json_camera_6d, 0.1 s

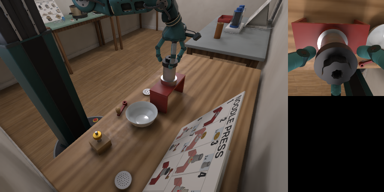R 113 -153 659, -5 80 59, -88 24 -40, 73, tips 0 -45 152, 40 23 153, -38 22 153. Base. Camera 526, -5 -77 -64
{"arm": {"position": [0.113, -0.153, 0.659], "rotation": [0.464, 0.543, -0.700, -0.884, 0.243, -0.399], "gripper": 0.073, "thumb": [0.000, -0.045, 0.152], "index": [0.040, 0.023, 0.153], "middle": [-0.038, 0.022, 0.153]}, "base": [0.000, 0.000, 0.000]}

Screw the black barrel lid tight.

{"arm": {"position": [0.114, -0.154, 0.659], "rotation": [0.828, 0.324, -0.458, -0.557, 0.381, -0.738], "gripper": 0.078, "thumb": [0.000, -0.047, 0.152], "index": [0.041, 0.023, 0.153], "middle": [-0.041, 0.023, 0.153]}, "base": [0.000, 0.000, 0.000]}
